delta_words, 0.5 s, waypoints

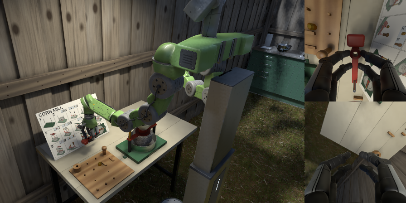R 182 642 1485, 2 99 14, -99 0 12, 19, tips 18 -18 146, 18 18 146, -18 18 146, -18 -18 146. L -330 844 1086, -1 100 0, -86 -1 51, 21, tips 19 18 145, 18 -19 146, -18 -13 146, -18 13 146. Base. Camera 932, 3 46 89, 100 -7 0

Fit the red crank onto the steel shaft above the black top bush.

R right 0 open 1t500500500i500500500m500500500r500500500 L right 99 up 135 away 118 tipnear 1 cw 5 close 15t499475488i500536480m500536478r500465479 B500500500
